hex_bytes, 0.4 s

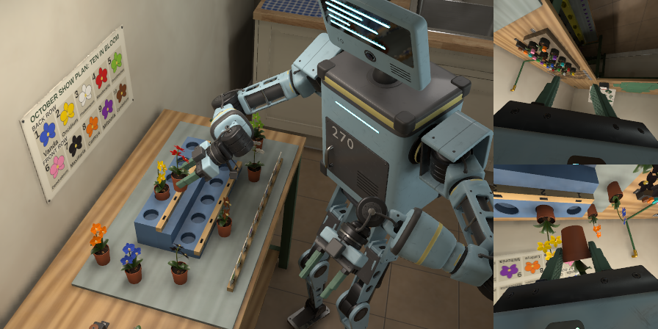R -173 1052 1121, -80 59 -11, 14 0 -99, 47. L 177 989 707, -58 66 -47, 62 0 -78, 59. Base. Camera 2124, 1 66 75, 100 -2 0

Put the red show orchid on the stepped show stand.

80080080080080080096880080080080080080077D8D2A7856B
